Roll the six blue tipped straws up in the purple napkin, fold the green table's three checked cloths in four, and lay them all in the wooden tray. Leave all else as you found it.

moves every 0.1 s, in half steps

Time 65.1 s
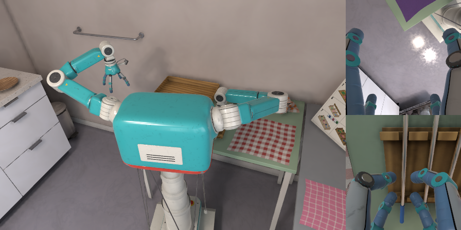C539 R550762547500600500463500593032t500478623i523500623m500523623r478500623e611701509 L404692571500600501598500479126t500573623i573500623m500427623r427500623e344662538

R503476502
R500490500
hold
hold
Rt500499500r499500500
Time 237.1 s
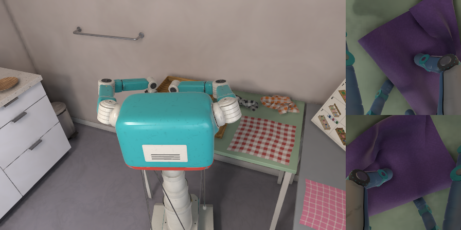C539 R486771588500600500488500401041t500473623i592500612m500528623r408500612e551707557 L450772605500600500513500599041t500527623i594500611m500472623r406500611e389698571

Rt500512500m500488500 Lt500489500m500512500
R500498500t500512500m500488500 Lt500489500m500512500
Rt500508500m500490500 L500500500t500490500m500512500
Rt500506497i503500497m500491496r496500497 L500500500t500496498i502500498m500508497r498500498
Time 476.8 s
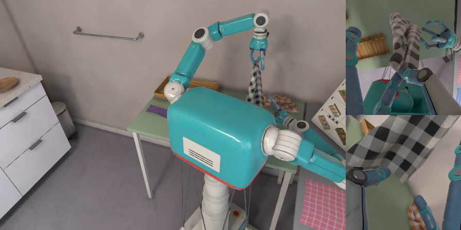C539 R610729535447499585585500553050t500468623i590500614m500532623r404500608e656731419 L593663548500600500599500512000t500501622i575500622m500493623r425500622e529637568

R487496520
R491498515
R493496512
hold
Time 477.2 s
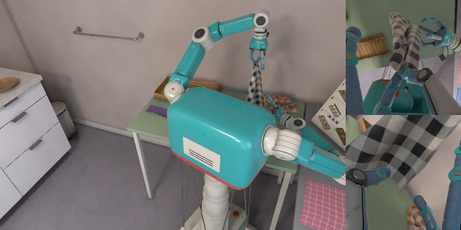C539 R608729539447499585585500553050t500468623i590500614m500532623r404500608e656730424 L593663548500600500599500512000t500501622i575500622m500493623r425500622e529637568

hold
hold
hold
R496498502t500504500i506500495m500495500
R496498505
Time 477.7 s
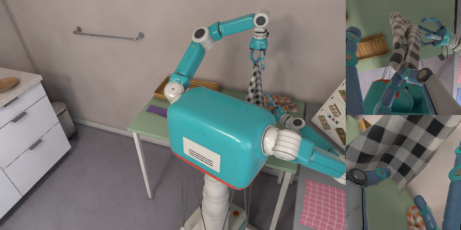C539 R608729539447499585585500553048t500469623i591500613m500531623r404500608e656730424 L593663548500600500599500512000t500501622i575500622m500493623r425500622e529637568

R496498505t500504500m500495500
R496498505t500504500i503500497m500495500
Rt500504500m500495500
R497498500t500504500m500495500
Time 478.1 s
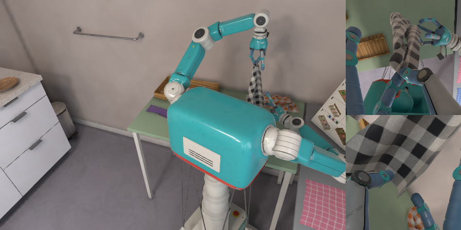C539 R607729541447499585585500553037t500474623i594500610m500525623r404500608e656730426 L593663548500600500599500512000t500501622i575500622m500493623r425500622e529637568

Rt500504500m500495500
Rt500504500m500495500
Rt500504500m500495500
Rt500504500m500495500
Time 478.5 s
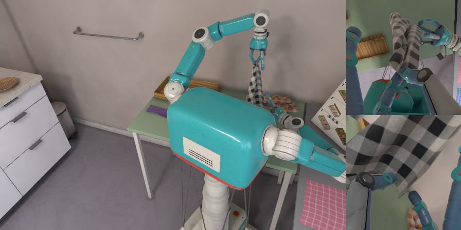C539 R607729541447499585585500553026t500479623i593500611m500519623r404500608e656730426 L593663548500600500599500512000t500501622i575500622m500493623r425500622e529637568

Rt500504500m500495500
Rt500504500m500495500
Rt500504500m500495500
Rt500504500m500495500
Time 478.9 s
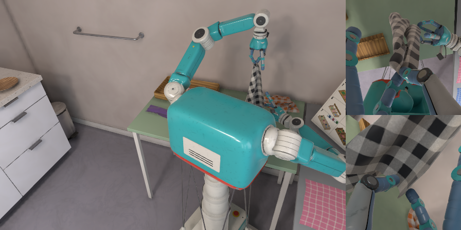C539 R607729541447499585585500553017t500484623i593500611m500514623r404500608e656730426 L593663548500600500599500512000t500501622i575500622m500493623r425500622e529637568

Rt500504501m500494500
Rt500504500m500494499
Rt500505500m500494500
Rt500506500m500494500
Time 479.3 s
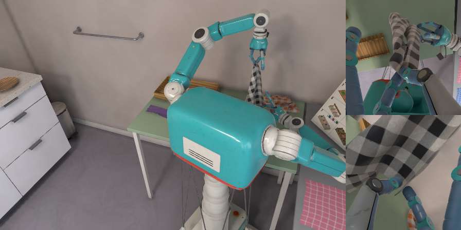C539 R607729541447499585585500553004t500490623i593500611m500507623r404500608e656730426 L593663548500600500599500512000t500501622i575500622m500493623r425500622e529637568

Rt500505500
Rt500505500m500493501
Rt500507499m500492500
Rt500508499
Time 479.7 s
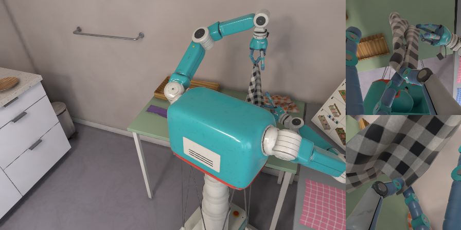C539 R607729541447499585585500553000t500493625i593500611m500506627r404500608e656730426 L593663548500600500599500512000t500501622i575500622m500493623r425500622e529637568

Rt500507498m500493497
Rt500518489i502500498m500472484r502500502
Rt500530476i499500500m500455462r504500503
Rt500537465i497500503m500448442r505500504
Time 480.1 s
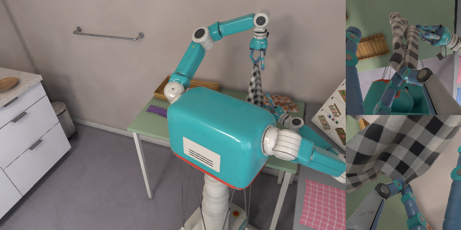C539 R607729541447499585585500553000t500493626i592500612m500504627r405500610e656730426 L593663548500600500599500512000t500501622i575500622m500493623r425500622e529637568

Ri496500503r505500504
Ri496500503m500449443r505500504
Rr505500504
Ri496500503r506500504
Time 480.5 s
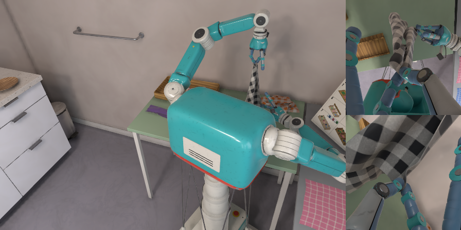C539 R607729541447500585585500553000t500493626i588500616m500503627r411500614e656730426 L593663548500600500599500512000t500501622i575500622m500493623r425500622e529637568

Ri498500502r506500504
Rr506500503
Rr506500503
Rm500452445r506500503
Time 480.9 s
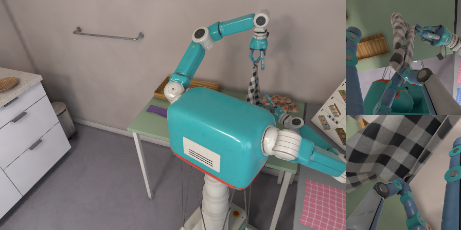C539 R607729541447499585585500553000t500493625i584500618m500500626r419500619e656730426 L593664548500600500599500512000t500501622i575500622m500493623r425500622e529637568

hold
Ri501500499m500453446r504500502
Rr503500502
hold
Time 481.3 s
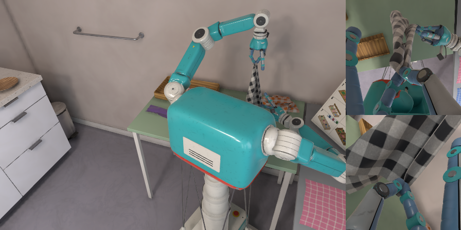C539 R607729541447499585585500553000t500493625i582500620m500500625r423500621e656730426 L593664548500600500599500512000t500501622i575500622m500493623r425500622e529637568

hold
hold
hold
hold
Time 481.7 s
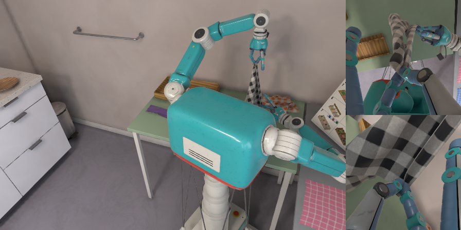C539 R607729541447499585585500553000t500493625i580500620m500500625r424500622e656730426 L593664548500600500599500512000t500501622i575500622m500493623r425500622e529637568

hold
hold
hold
hold
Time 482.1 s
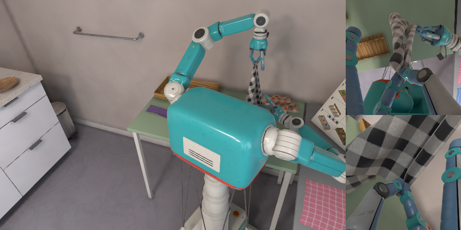C539 R607729541447499585585500553000t500493625i580500620m500500625r424500622e656730426 L593664548500600500599500512000t500501622i575500622m500493623r425500622e529637568

hold
hold
hold
hold
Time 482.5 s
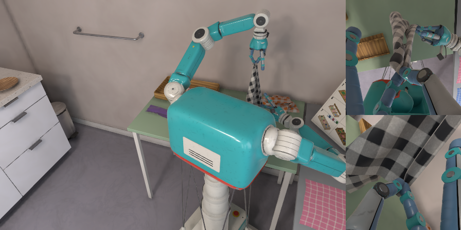C539 R607729541447499585585500553000t500493625i580500620m500500625r424500622e656730426 L593664548500600500599500512000t500501622i575500622m500493623r425500622e529637568

hold
R504496498497500498500 L498496499500498500500
R507494498495498494500 L497498500
R510494497493494492500 L495498504500496500500
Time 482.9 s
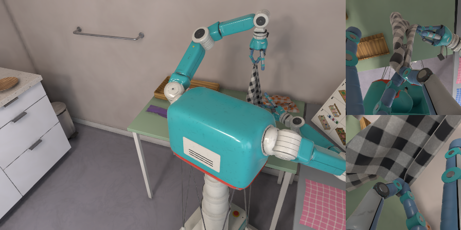C539 R608729541447501585585500553000t500493625i580500620m500500625r424500622e658727426 L593664548500600500599500513000t500501622i575500622m500493623r425500622e529637568

R511492499491492493500e524454508 L494498505500494500500
R516490499489492491500 L494500505500494500500
R517488498489492489500 L494500505500494500500
R515490497487490487500 L495500506500494500500
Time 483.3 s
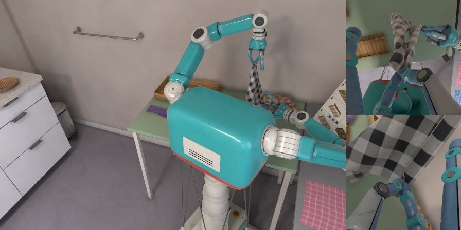C539 R611728540442512580581498559000t500493625i580500620m500500625r424500622e663717428 L592665549500600500598500517000t500501622i575500622m500493623r425500622e527637570

R517488498487490487500 L494500508501494498500
R517488498486490489500 L492502507501494498500
R517488498486490489500 L494502505500494500500
R517488498489492489500 L494500505500494500500
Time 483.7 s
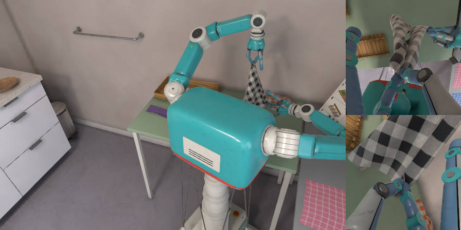C539 R615726540437526574576498565000t500493625i580500620m500500625r424500622e667706430 L591665551500600500598500522000t500501622i575500622m500493623r425500622e526637571

R517488498489492489500 L494500505500492500500
R517486498487490487500 L492502507500492500500
R516488499487490487500 L494502508500494500500
R516488499487490490500 L495500506500494500500
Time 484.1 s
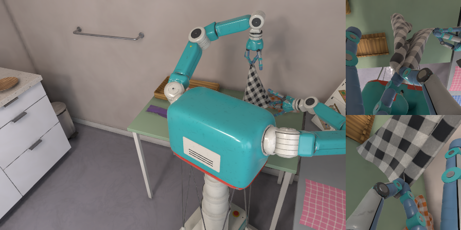C539 R618724539436536567572498570000t500493625i580500620m500500625r424500622e668698433 L590666553500600500596500526000t500501622i575500622m500493623r425500622e524638573

R517488498487490490500 L494500505500494500500
R515488497487490487500 L494502505500494500500
R516488499488490486500 L495502506500494500500e492496501
R516486499490490487500 L495502506500492500500
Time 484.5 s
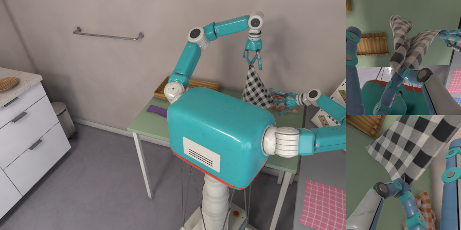C539 R622722539435549557565499576000t500493625i580500620m500500625r424500622e669692437 L589668555500600500595500531000t500501622i575500622m500493623r425500622e523638573

R514484498493490487500 L495502504500492500500
R514484498493490487500 L495504506500494500500
R514486498491490485500 L494506508500494500500
R516486499491488485500 L495506506500492500500
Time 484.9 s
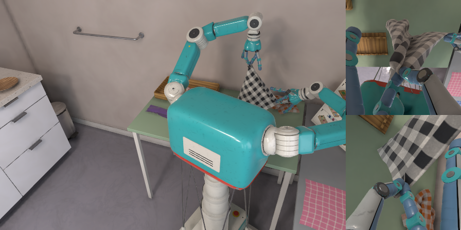C539 R626720539436559549559498580000t500493625i580500620m500500625r424500622e668687440 L588669556500600500593500536000t500501622i575500622m500493623r425500622e522638575

R516484499491488485500 L496504505500492500500
R514484498491490485500 L496504505500494500500
R513484500491490485500 L494504505500494500500
R513484500491490485500e493470525 L494504505500492500500
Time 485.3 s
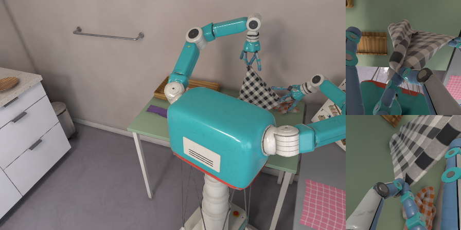C539 R629717539439569539552498585000t500493625i580500620m500500625r424500622e667682445 L587671558500600500591500541000t500501622i575500622m500493623r425500622e520639576

R514486498491490485500 L495504506500492500500
R514484498491490485500 L495504506500494500500
R514486498491490485500 L495504506502494501500
R516484499491492485500 L495504506502492501500
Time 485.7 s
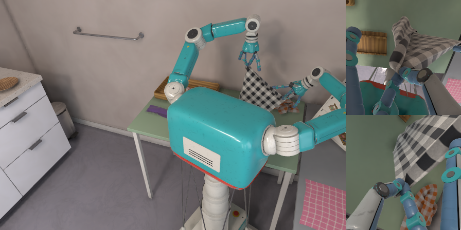C539 R632715538443577531546499589000t500493625i580500620m500500625r424500622e666676450 L587672559500600500589500545000t500501622i575500622m500493623r425500622e520640577

R516482499492494484500 L497506508500492500500
R516480499492496484500 L497508508500490500500
R516478499491498483500 L498510506500490500500
R516478499492500481500 L498510506500490500500
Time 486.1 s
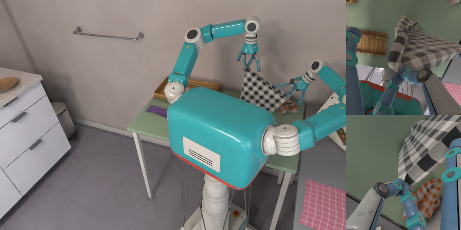C539 R636711538453585522542500591000t500493625i581500620m500500625r424500622e664671454 L587675561500600500586500552000t500501622i575500622m500493623r425500622e519641578

R516478499492500481500 L499510507500490500500
R514478498493500482500 L499510507501490498500
R516476499493500482500 L498512506500490500500
R516476499491500483500 L497512508500490500500
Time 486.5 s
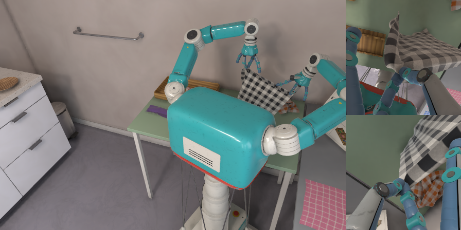C539 R640707538465592517542499591000t500493625i581500620m500500626r424500622e661665457 L587679563500600500581500558000t500501622i575500622m500493623r425500622e518642579

R516478499491500483500 L498510509500490500500
R516476499492500481500 L499512507500490500500
R517474501492500481500 L501514506502490501500
R516470502492500481500 L502516507502488501500e499502502
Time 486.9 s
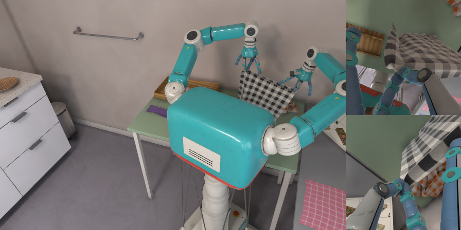C539 R644703539476596512542499591000t500493625i581500620m500500626r424500622e658660461 L587682565500600500577500563000t500501622i575500622m500493623r425500622e518644580

R516468502492500481500 L504520508500486500500e502502501
R516466502492500481500 L505520509500486500500
R516466502492500481500 L507520508500486500500
R516468502492500484500 L505520506500486500500
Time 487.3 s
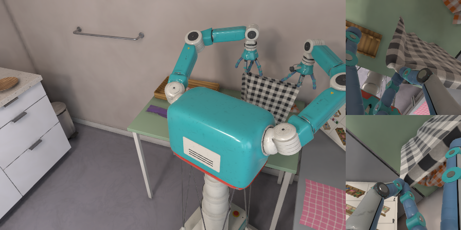C539 R648696539491599505542500591000t500493625i581500620m500500626r424500622e654655465 L589687567500600500570500572000t500501622i575500622m500493623r425500622e519645581

R513472503494500485500e478476516 L504518505500488500500
R510476503495500486500 L502512504502492501500
R507482501497500490500 L500508503502494501500
R507490498498500496500
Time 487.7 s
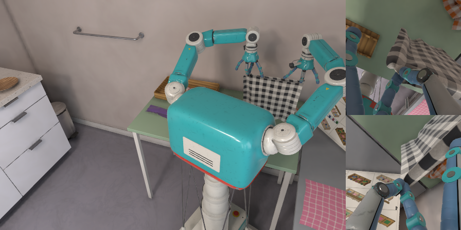C539 R650691540500600501542499591000t500493625i581500620m500500626r424500622e650651468 L591691568500600500565500576000t500501622i575500622m500493623r425500622e520647581

L497500500
hold
hold
hold
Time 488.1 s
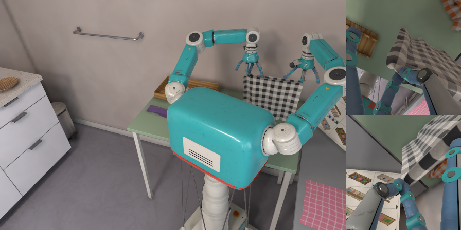C539 R650691540500600501542500591000t500493625i581500620m500500626r424500622e649651468 L591691568500600500565500576000t500501622i575500622m500493623r425500622e520647581

hold
hold
hold
hold
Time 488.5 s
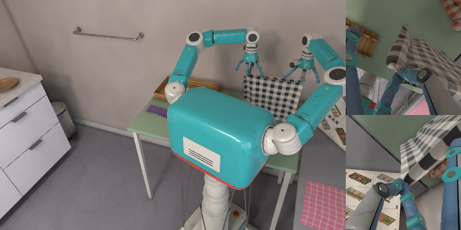C539 R650691540500600501542500591000t500493625i581500620m500500626r424500622e649651468 L591691568500600500565500576000t500501622i575500622m500493623r425500622e520647581

hold
hold
hold
hold
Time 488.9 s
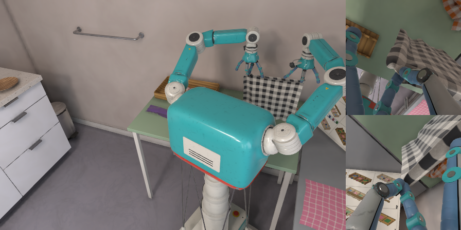C539 R650691540500600501542500591000t500493625i581500620m500500626r424500622e649651468 L591691568500600500565500576000t500501622i575500622m500493623r425500622e520647581

hold
hold
hold
hold
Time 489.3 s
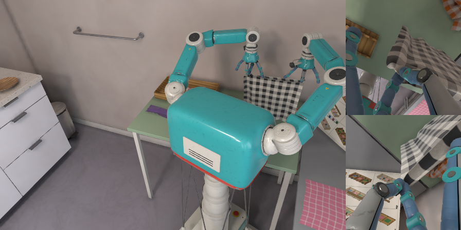C539 R650691540500600501542500591000t500493625i581500620m500500626r424500622e649651468 L591691568500600500565500576000t500501622i575500622m500493623r425500622e520647581

hold
hold
hold
hold
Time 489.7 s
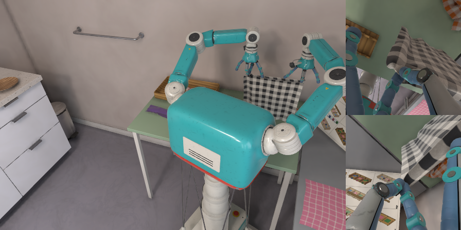C539 R650691540500600501542500591000t500493625i581500620m500500626r424500622e649651468 L591691568500600500565500576000t500501622i575500622m500493623r425500622e520647581

hold
hold
hold
hold
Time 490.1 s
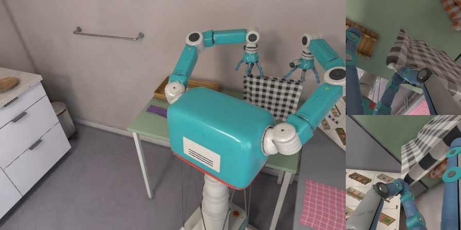C539 R650691540500600501542500591000t500493625i581500620m500500626r424500622e649651468 L591691568500600500565500576000t500501622i575500622m500493623r425500622e520647581

hold
hold
hold
hold
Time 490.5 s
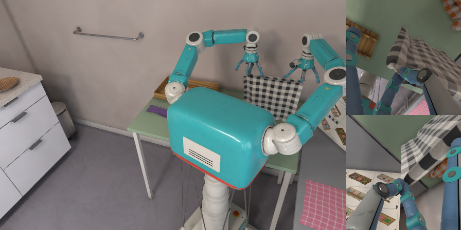C539 R650691540500600501542500591000t500493625i582500620m500500626r424500622e649651468 L591691568500600500565500576000t500501622i575500622m500493623r425500622e520647581

hold
hold
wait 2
R499502494 L495502496500498500500
R497506490 L495510494499496502500
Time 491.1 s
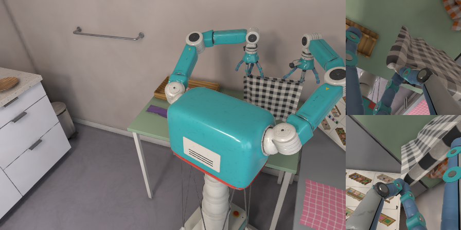C539 R650691540500600501542500591000t500494625i582500620m500500626r424500622e650651468 L591692568501600500564500577000t500501622i575500622m500493623r425500622e520647581

R495510486498502499500 L493516489500494503500
R492514484 L494522485502492501500
R491518483 L493526482500490500500
R491522483 L492530481499490502500
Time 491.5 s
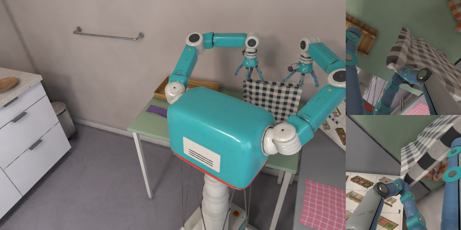C539 R648695537500600500542500591000t500494625i582500619m500500626r424500622e652651466 L590697564500600500559500581000t500501622i575500622m500493623r425500622e520648582

R492528481 L490532480499492502500
R492530481 L490532480500492500500e498504503
R490528477 L489528479502492501500
R487526475500500500500 L487522475502492501500
